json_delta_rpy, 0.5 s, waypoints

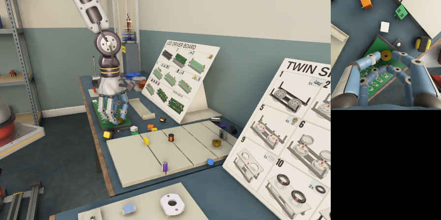R 547 -287 34, 0 -1 -100, -100 9 -1, 20, tips 18 -18 146, 18 19 147, -18 7 143, -18 -6 142. Base. Camera -45 -692 339, 87 32 -37, 35 -94 0

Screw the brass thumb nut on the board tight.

{"arm": {"position": {"x": 8.8, "y": -3.1, "z": 0.0}, "rotation": {"roll": 0.2, "pitch": -0.1, "yaw": -29.0}, "grip": 0.00, "thumb": {"thumb_x": 0.1, "thumb_y": 7.1, "thumb_z": -3.0}, "index": {"index_x": 0.0, "index_y": -11.9, "index_z": -4.0}, "middle": {"middle_x": 0.0, "middle_y": -3.6, "middle_z": -1.7}, "ring": {"ring_x": 0.0, "ring_y": 2.0, "ring_z": -1.0}}}
